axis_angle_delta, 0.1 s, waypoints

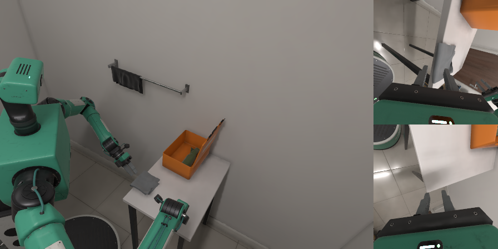R 555 -313 161, 33 27 -90, 69 59 43, 31. L 423 100 31, 48 -61 -63, 42 -48 77, 42. Base. Camera 312 -755 1063, 35 71 -61, 93 -36 10

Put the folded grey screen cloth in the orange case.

right position: 0.0 0.0 0.0; rotation: 1.00 0.01 -0.09 0.4
left position: -0.1 0.3 -0.7; rotation: -0.74 -0.67 0.08 6.0
base: 0.0 0.0 0.0
